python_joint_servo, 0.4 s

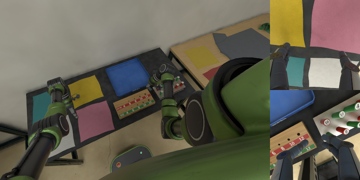R joints 28 5 94 35 -100 88, 476 -377 118, 0 -11 -99, -37 -92 10, 35, tips 0 -27 146, 12 26 146, -12 26 146. L joints 0 39 37 0 -116 0, 600 220 85, 0 0 -100, -100 0 0, 126, tips 0 75 145, 12 -74 147, -12 -74 147. Torso joints 816. Base. Camera 96 -30 945, 45 -22 -86, -43 -90 0
right.servo_j([0.491, 0.093, 1.646, 0.605, -1.740, 1.543])
right.gripper.move(0.035)
right.move_thumb(0.000, -0.027, 0.146)
right.move_index(0.012, 0.026, 0.146)
right.move_middle(-0.012, 0.026, 0.146)
left.servo_j([0.000, 0.679, 0.645, 0.000, -2.020, -0.002])
left.gripper.move(0.126)
left.move_thumb(0.000, 0.075, 0.145)
left.move_index(0.012, -0.074, 0.147)
left.move_middle(-0.012, -0.074, 0.147)
torso.move(0.816)
base.move(0.000, 0.000, 0.000)

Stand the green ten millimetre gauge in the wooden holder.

right.servo_j([0.632, 0.062, 1.668, 0.675, -1.644, 1.703])
right.gripper.move(0.036)
left.servo_j([0.000, 0.680, 0.644, 0.000, -2.019, -0.002])
